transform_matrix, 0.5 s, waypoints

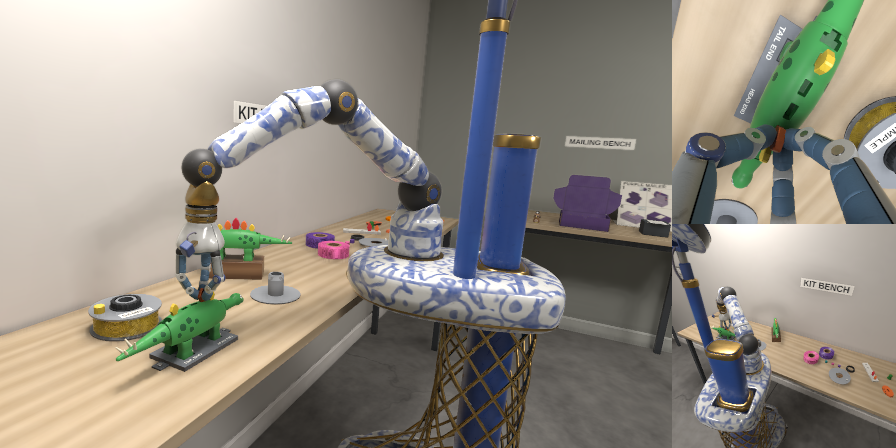R 476 387 111, 2 1 -100, 96 -28 2, 2, tips 0 -16 145, 5 2 146, -6 2 145. Base. Camera 57 1127 434, 19 -96 -20, -98 -20 6
matrix: 0.277 0.961 0.020 0.476 0.961 -0.277 0.010 0.387 0.015 0.017 -1.000 0.111; gripper: 0.002; thumb: 0.000 -0.016 0.145; index: 0.005 0.002 0.146; middle: -0.006 0.002 0.145
base: 0.000 0.000 0.000

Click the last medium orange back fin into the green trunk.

matrix: 0.277 0.961 0.019 0.475 0.961 -0.277 0.009 0.387 0.014 0.016 -1.000 0.110; gripper: 0.026; thumb: 0.000 -0.026 0.146; index: 0.016 0.009 0.147; middle: -0.015 0.009 0.147
